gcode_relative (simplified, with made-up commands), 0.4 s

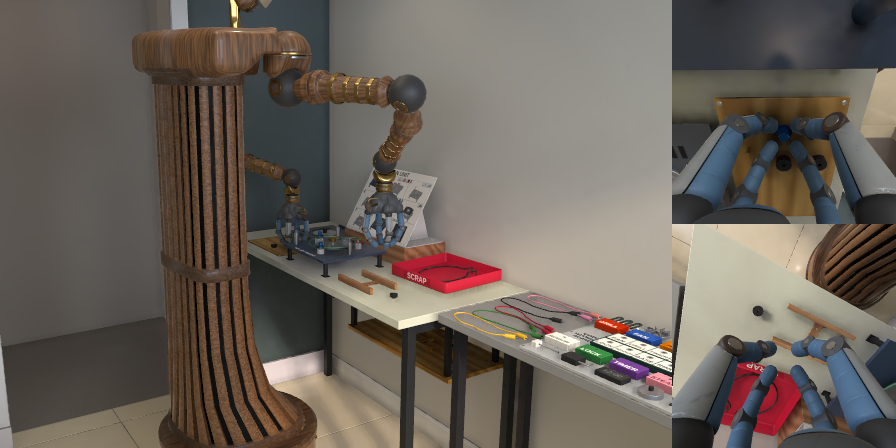R 377 -386 179, 0 0 -100, 43 91 0, 36, tips 0 -28 179, 27 0 178, 0 27 178, -28 0 179. L 441 264 34, 0 0 -100, -78 -63 0, 33, tips 0 26 179, 26 0 179, 0 -26 178, -25 0 178. Base. Camera -1232 -2185 789, 60 77 -22, 79 -61 0

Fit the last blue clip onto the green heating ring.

T2 G91 G1 X0.2 Y0.1 Z-5.2 A0.0 B0.0 C0.0 S32.4
